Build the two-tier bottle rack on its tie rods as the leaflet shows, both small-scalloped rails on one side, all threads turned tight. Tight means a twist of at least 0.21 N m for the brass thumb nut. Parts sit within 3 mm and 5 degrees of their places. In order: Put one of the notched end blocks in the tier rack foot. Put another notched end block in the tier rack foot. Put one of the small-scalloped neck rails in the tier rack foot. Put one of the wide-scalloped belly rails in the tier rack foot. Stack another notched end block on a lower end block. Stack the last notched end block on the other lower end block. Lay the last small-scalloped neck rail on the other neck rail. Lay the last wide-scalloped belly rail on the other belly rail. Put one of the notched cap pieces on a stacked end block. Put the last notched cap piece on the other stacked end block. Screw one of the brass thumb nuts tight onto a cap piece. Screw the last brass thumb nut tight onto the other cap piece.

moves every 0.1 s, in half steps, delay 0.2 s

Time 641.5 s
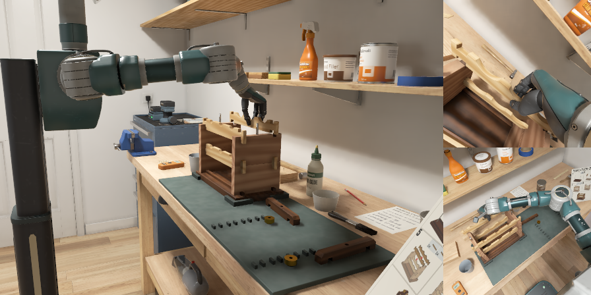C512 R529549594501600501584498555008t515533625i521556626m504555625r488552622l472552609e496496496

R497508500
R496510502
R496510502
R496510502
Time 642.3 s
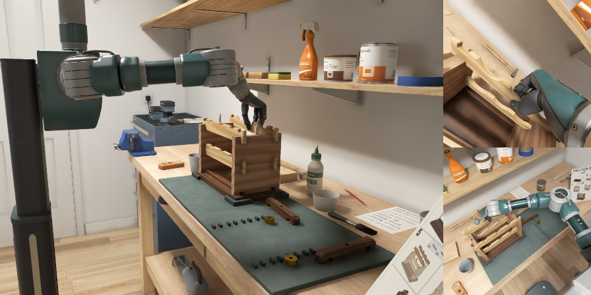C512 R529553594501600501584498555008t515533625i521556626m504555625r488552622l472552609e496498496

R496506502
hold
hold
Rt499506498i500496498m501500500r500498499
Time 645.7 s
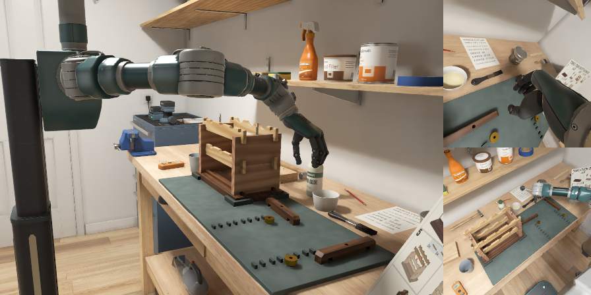C512 R561565497500600500585500447036t515521625i522573626m504572625r488573622l472575609e487502446

R527554414500532500500
R527554414500532500500
R527556414500532500500
R526556419500526500500e506524518
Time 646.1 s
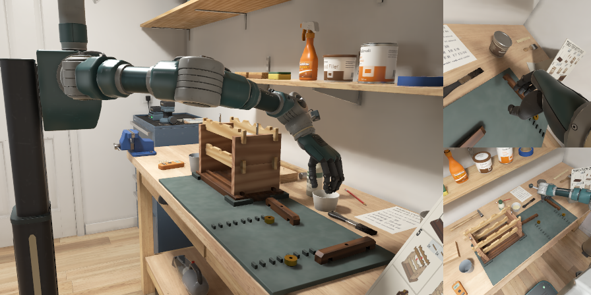C512 R567576478500600500569501428036t515521625i522573626m504572625r488573622l472575609e487507444

R524556425498518499500
R518548438498512499500
R512540453
R507526472
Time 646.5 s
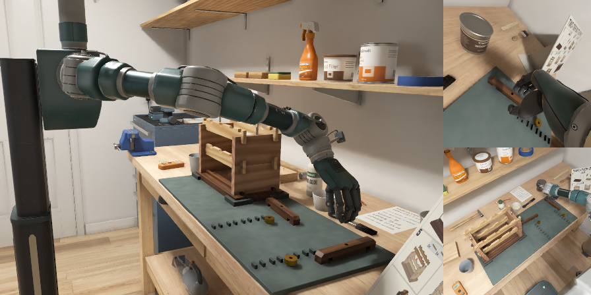C512 R574588461499600501554501416036t515521625i522573626m504572625r488573622l472575609e488512447

R501518488
R498508499
hold
R497498500500502500500
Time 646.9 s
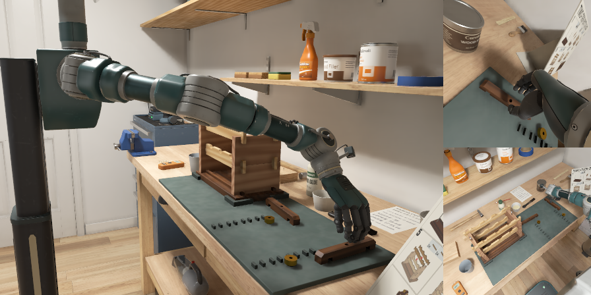C512 R576596453499600500552501415036t515521625i522573626m504572625r488573622l472575609e488516449

hold
hold
hold
hold
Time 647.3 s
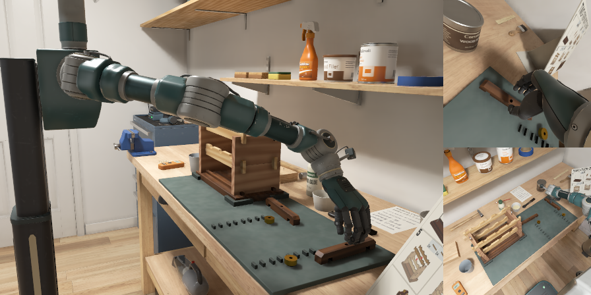C512 R576596453499600500552501414036t515521625i522573626m504572625r488573622l472575609e488516450

R496496502
hold
R496496502
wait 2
R494508501
R494520501
R494530501498500499500
R494532501
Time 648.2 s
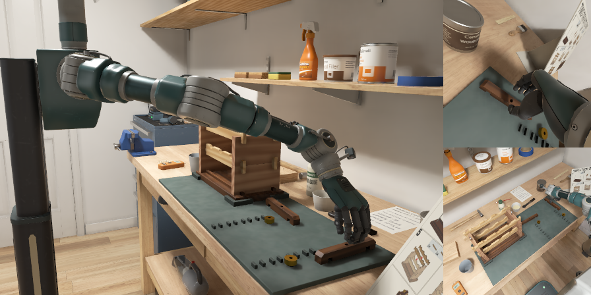C512 R576597453499600500552501414036t515521625i522573626m504572625r488573622l472575609e488517450

R494530501
R497520500
R496510502
hold
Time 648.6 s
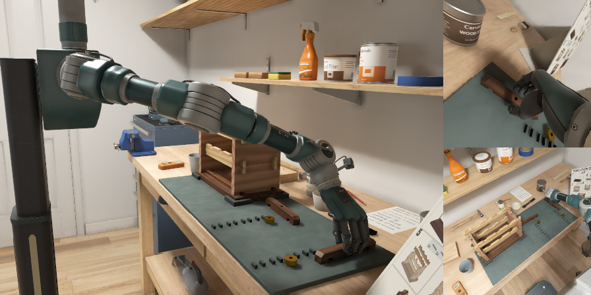C512 R575603453499600500552500414036t515521625i522573626m504572625r488573622l472575609e489520452

hold
hold
R497498500t500504500i499494500m500497500r500497500l500498500
Rt500506500i499492500m500495500r500495500l500496500
Rt500506500i500492499m500495500r500495500l500496500
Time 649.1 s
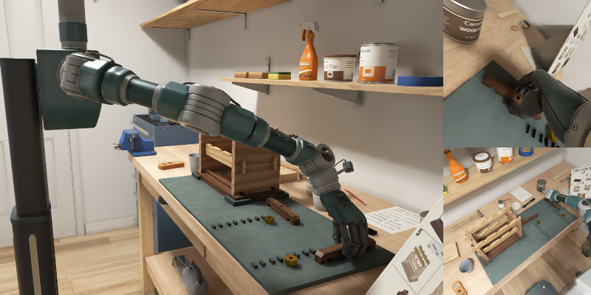C512 R575605453500600500552500414036t515521625i522573626m504572625r488573622l472575609e489521452

Rt500506500i500492499m500495500r500495500l500495500
Rt500505500i500493500m500495500r500495500l500495500
Rt500500499i500499500m500495500r500495500l500495500
Rt500500499i500500499m500494500r500495500l500494500
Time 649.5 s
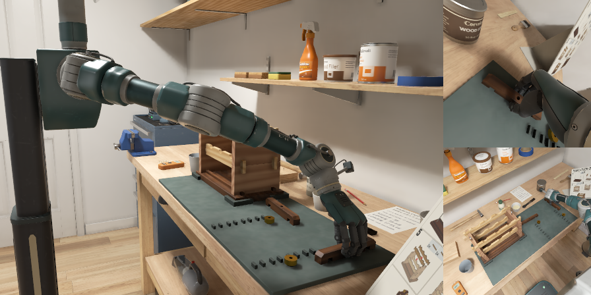C512 R576605453500600500552500414022t515528625i521563626m504566626r488567622l472570609e489521453

Rm500494500r500495500l500494500
Rt500503499i500497499m500500499r500494500l501493500
Rt500509498i500494499m500500499r500495500
Rt501514497i500492499m500499499r500499499
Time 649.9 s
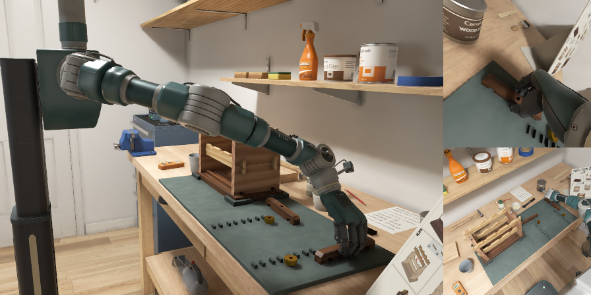C512 R576605453500600500552500414020t515527624i521563625m504561626r488561622l472563609e489521453

Rt501515496i500492498m500497499r500498499
R496496502l500499500
R497488500r500498499
R496474502
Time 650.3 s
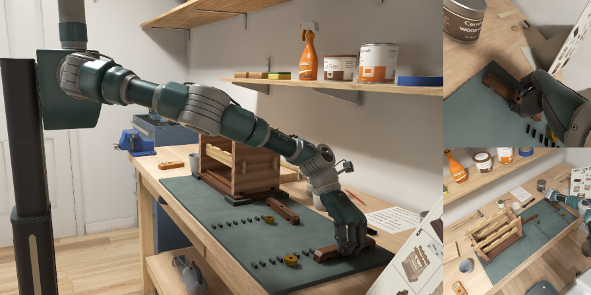C512 R576605453500600500552500414018t515528624i521561626m504561625r487559622l473558609e489521453

R495446503500498500500e496470482
R491418511500494500500e495458471
R485400519500490500500e488450463
R481396531500484500500
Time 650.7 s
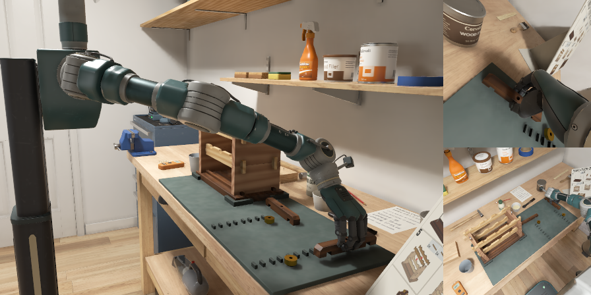C512 R576600454500600500552500415017t516529624i522562626m504561625r487559622l473557609e488518450

R477398543500478500500
R471404553500472500500
R466410562500468500500
R464418568500464500500
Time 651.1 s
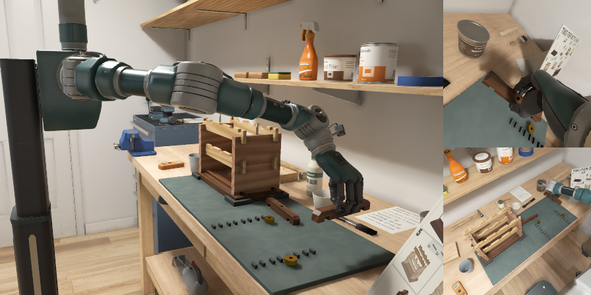C512 R573579460500600500561500421017t516529624i522562626m504561625r487559622l473557609e485508441

R463428573500462500500t500513497i499491497e490472487
R463436573502462501500
R463442573500462503500
R463446573499462502500
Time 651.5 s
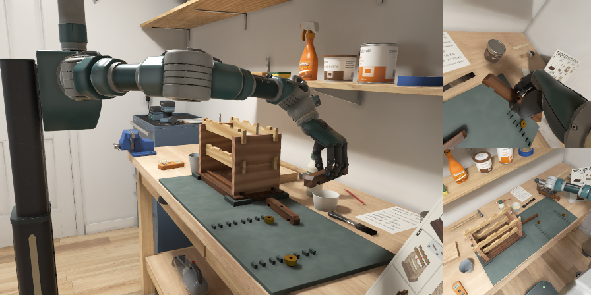C512 R566562473500600499579499439017t516529624i521561626m504561625r487559622l473557609e481502436

R462452574500460500500
R462456574500460500500
R462460572500462500500
R463464573500462500500e503486505
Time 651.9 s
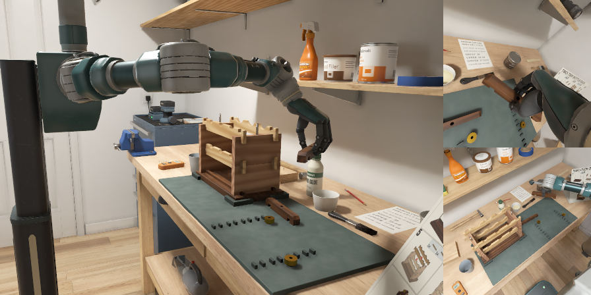C512 R559551489500600499593500464018t516528624i521561626m504561625r487559621l473557609e480498435

R462466574502462501500e505482509
R462468574502462501500
R460470573500462500500
R463470573500462500500
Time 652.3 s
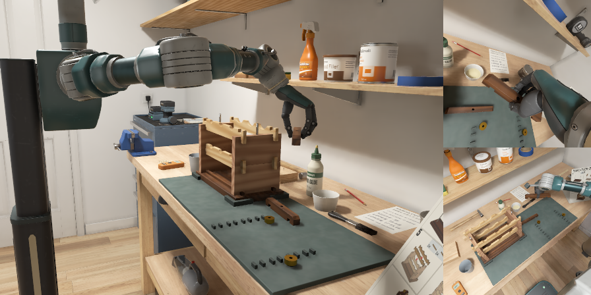C512 R552543504500600499600500491018t515528624i521561626m504561625r487559621l473557609e481495436

R462472574500460500500
R463476573500462500500
R463476573500462500500e511488521
R462478572500462500500t499513496e511484524
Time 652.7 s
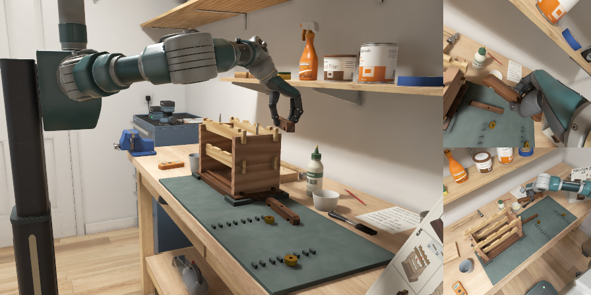C512 R544537520499600499598501519018t515528624i521561626m504561625r487559621l473557609e483494440

R460478573500462500500
R462480574502462501500
R463484573502462501500
R463484573501462498500
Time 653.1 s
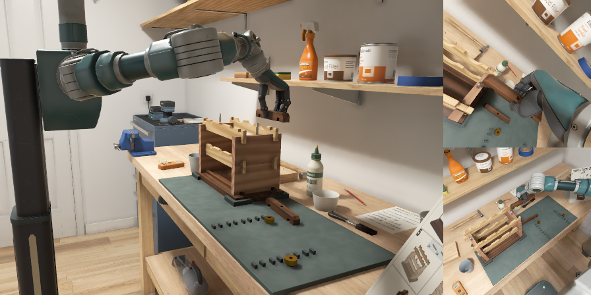C512 R537533535499600499589501546018t515528624i521561626m504561625r487559622l473557610e486491446

R463484573501462498500
R462484574500462500500e515492542
R460488573500462500500e514492544
R462488572500462500500
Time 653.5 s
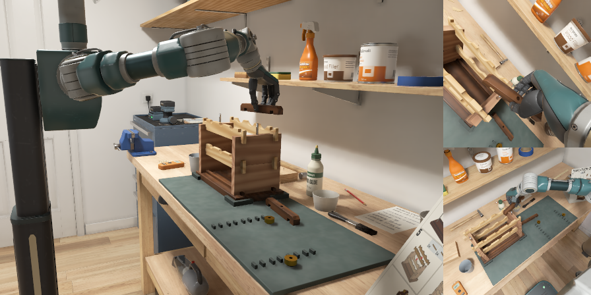C512 R530530550500600499573501569018t515528624i521561626m504561625r487559622l473557610e490490454

R463490573500462500500
R463490573500462500500
R463492573500462500500
R463492573500462500500
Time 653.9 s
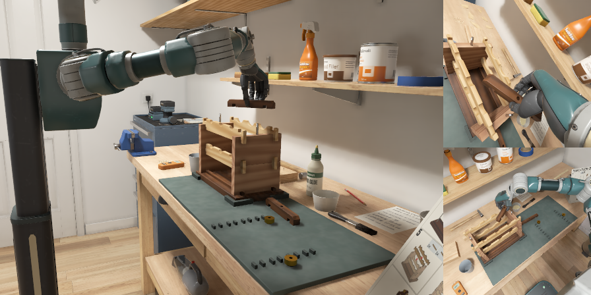C512 R523527566500600499551501586018t515528624i521561626m504561625r487559622l473557610e493489465

R462496572500462500500e508504565
R460496573500462500500e505506568
R460498573501462498500e503508571
R463500573502462501500e500514574
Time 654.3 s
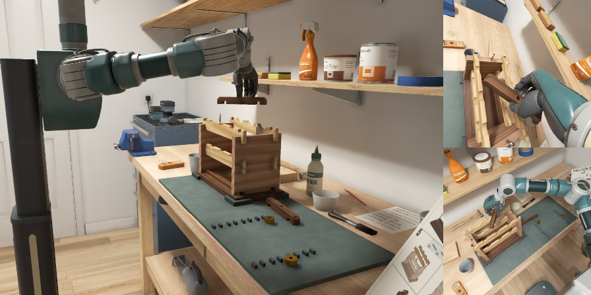C512 R516526581499600498524502597018t515528624i521561626m504561625r487559622l473557610e495490479

R463502573502462501500e497514579
R462504572500462500500
R462508572501462498500
R462510572501462498500
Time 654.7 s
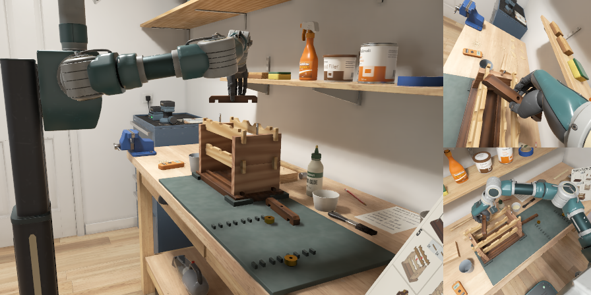C512 R509526597499600499496501600018t515528624i521561626m504561625r487559622l473557610e496492494

R463516573500462500500
R463522570500464500500
R469530559500470500500
R477536543500478497500
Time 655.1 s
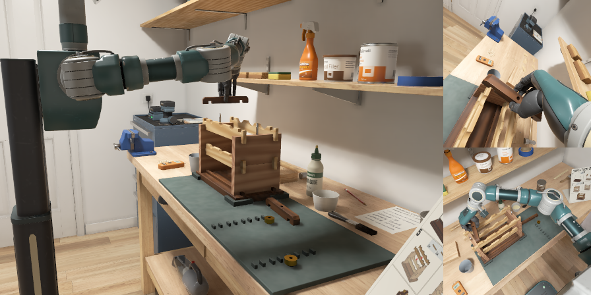C512 R501529612500600499468501595018t515528624i521561626m504561625r487559622l473557610e492495513

R485530522501488498500
R492520507
R498508499500500500500
hold
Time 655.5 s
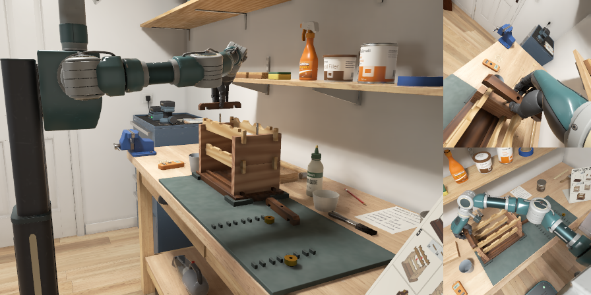C512 R497535622500600499453501588018t515528624i521561626m504561625r487559622l473557610e487500525

hold
hold
Rt500513497i499490497r501498500l499500500
hold
hold
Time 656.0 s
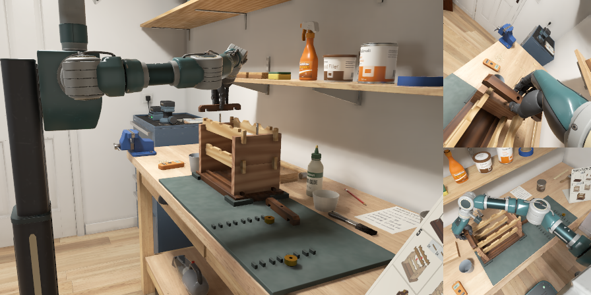C512 R497537622500600498453501588018t515528624i521561626m504561625r487559622l473557610e487500526

hold
hold
R497500498
hold
hold
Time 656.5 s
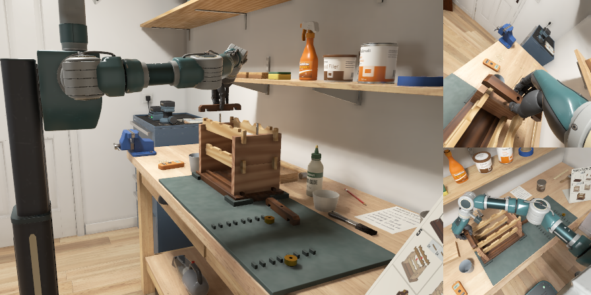C512 R497537622500600499453501588018t515528625i520561626m504560625r488559622l472557610e487500526

hold
R496502499500498500500
R496504499e498498509
R496508499499496502500e495498509
R497510500
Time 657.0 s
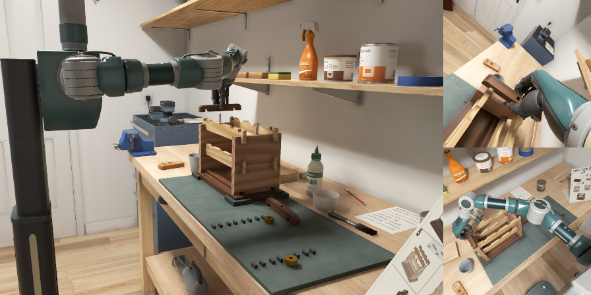C512 R497537621500600499452501588018t515528625i520561626m504560625r488559622l472557610e487501525

R497512500497498500500
R497510500
R496510499
R496510499
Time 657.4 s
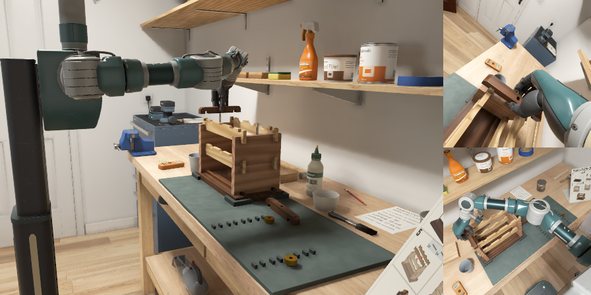C512 R497539621499600497450502587018t515528625i520561626m504560625r488559622l472557610e487501526

R497512498
R498510499
R498510499
R497510500
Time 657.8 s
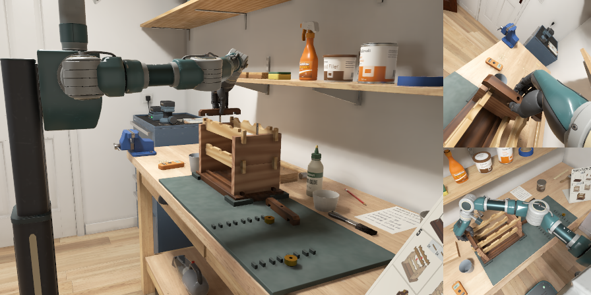C512 R497541621499600497450502587018t515528625i520561626m504561625r488559622l472557610e487502526

R497510498
R497512498
R498512499
R498512499
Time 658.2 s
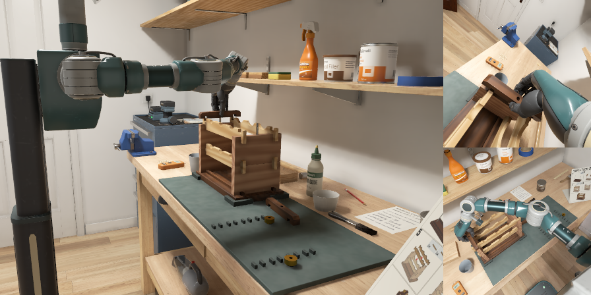C512 R497544621499600497450502587018t515528625i520561626m504560625r488559622l472557610e487503526

R496510499
R496510499
R497510498
R497510498
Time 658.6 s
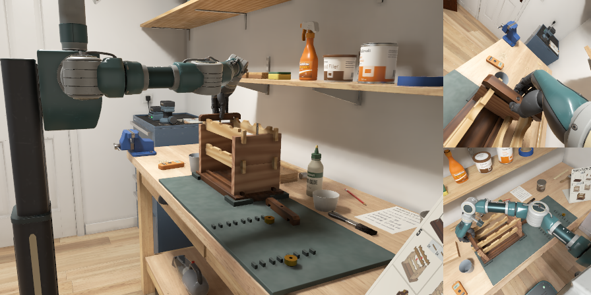C512 R497546621499600497450502587018t515528625i520561626m504560625r488559622l472557610e487505526

R497510498
R496512499t502513497r500497499l501500500
R497512500
hold
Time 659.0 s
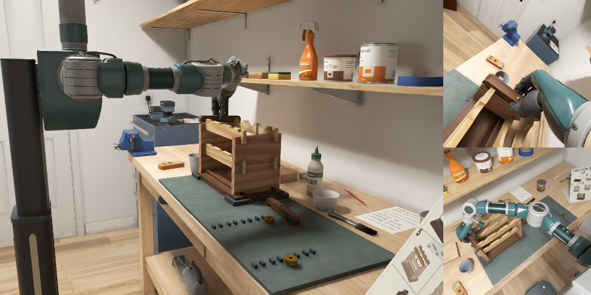C512 R497548621499600497450502587017t514528625i520561626m504561625r488559622l472557610e487506526

hold
R497500500
hold
hold
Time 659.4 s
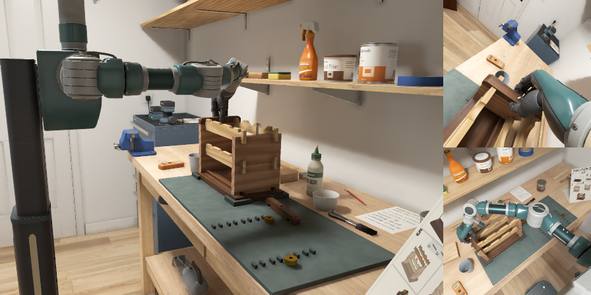C512 R497549621499600497450502587018t515528625i520560626m504560625r488558622l473557610e487507526

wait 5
Rt501510498i500494498m500499500r500498499
Rt500503500i500498500m500499500r500499500
R497504498t500499500i500501500m500501500r500501500l500501500
Rt500499500i500501500m500502500r500502500l500502500
Rt500498500i500502500m500502500r500502500l500503500
Rt500498500i500502500m500503500r500503500l500503500
Rt500495500i500508500m500507500r500508500l500508500
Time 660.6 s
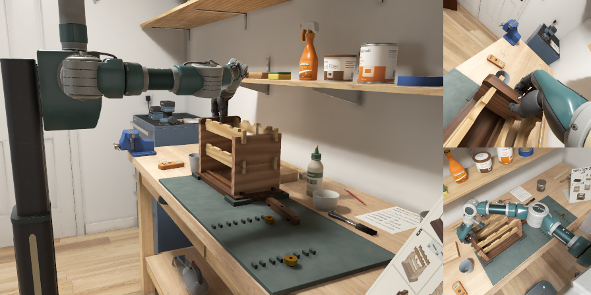C512 R497550621499600497450502587021t515526625i520562626m504562625r488560622l473559610e487507526

Rt500494499i500509499m500509500r500510500l500512500
Rt500497499r500509500
Rl500508500
Ri501501500
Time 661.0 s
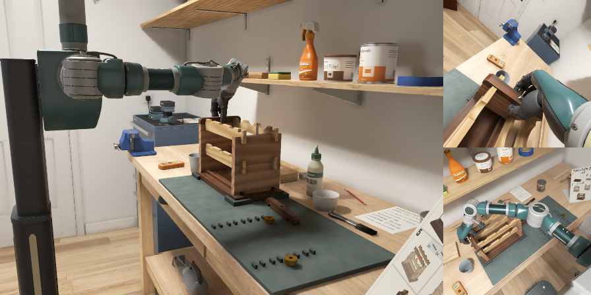C512 R497550621499600497450502587035t515521624i520571625m504570625r488569622l473570610e487507526

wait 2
R497498500
R497496500
R497488500
R497476498
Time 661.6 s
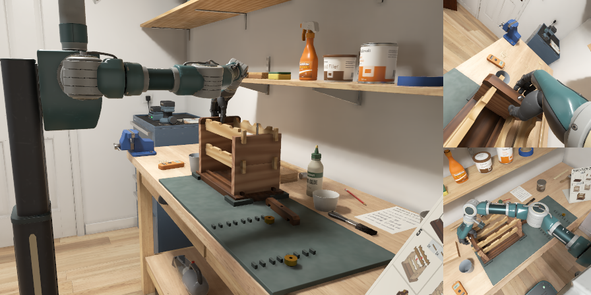C512 R497550621499600497450502587036t515521624i521572625m504572625r488573622l473575610e487507526

R496454492500502500500
R495436481500506500500
R497428459500510500500
R500430436500516500500e530464427
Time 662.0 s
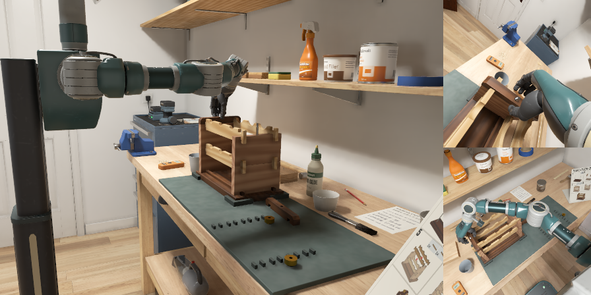C512 R497545621499600497451502587036t515521624i521572625m504572625r488573622l473575610e487505525

R506440415500526500500e534464402
R508454402500532500500
R515470397502536501500
R519480398502536501500
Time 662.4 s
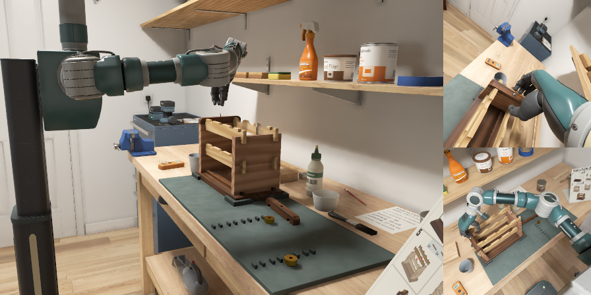C512 R497531609499600497462502592036t515521624i521572625m504572625r488573622l473575610e493497510

R522490398500536500500e506490385
R525498400500536500500e499490392
R530506401499536502500
R537514402497536500500
